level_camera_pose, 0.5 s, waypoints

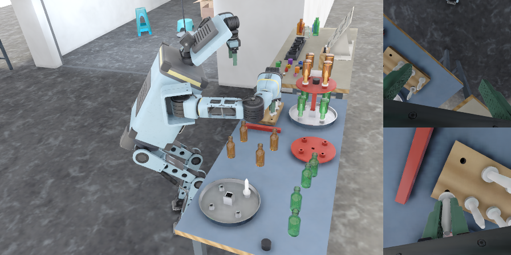R 340 910 1519, 1 100 0, -23 0 97, 13. L 163 702 1767, 0 100 0, -10 0 99, 110. Base. Camera 995, -6 54 84, 99 11 0
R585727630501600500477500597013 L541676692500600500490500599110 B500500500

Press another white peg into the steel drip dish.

R582720625501600500482500598000
